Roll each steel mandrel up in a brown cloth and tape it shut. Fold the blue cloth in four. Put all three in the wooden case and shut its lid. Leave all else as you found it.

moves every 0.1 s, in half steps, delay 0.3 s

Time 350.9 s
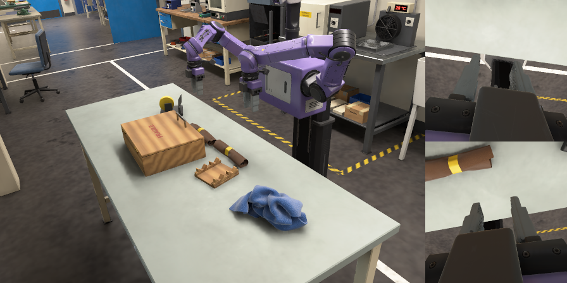C529 R473647637500600500452500588042e497591718 L532647581500600500453500588046e610578553

L499498498
hold
hold
hold
B500500504
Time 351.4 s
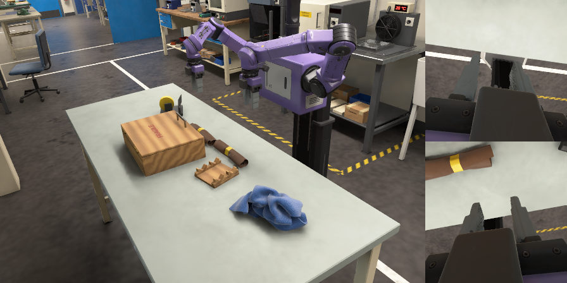C529 R473645637500600500452500588042e496589718 L532645581500600500453500588046e610577553

B500500511
B500500519
R502498499 B500500525
B500500532
R502500499 L502500499 B500500538
R501500498 B500500544
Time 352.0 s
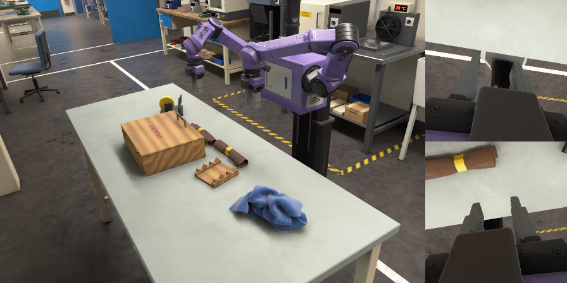C529 R474645633500600500449500586042e494589713 L535645578500600500449500586046e615577553

B500500549
B500500555
B500500560
L502498499 B500500565
B500500569
